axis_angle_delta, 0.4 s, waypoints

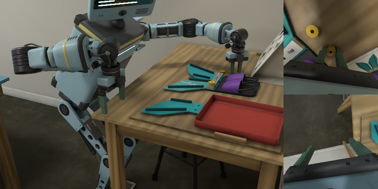R 385 -458 169, 0 0 -100, 0 100 0, 110. L 657 355 30, 1 -1 -100, 78 63 0, 29. Base. Camera 963 -1298 703, -43 79 -44, 88 47 -3

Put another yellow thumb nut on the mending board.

right position: 0.0 0.0 0.0
left position: 0.0 0.0 0.0; rotation: 0.12 -0.75 0.65 0.2; gripper: 4.6
base: 0.0 0.0 0.0
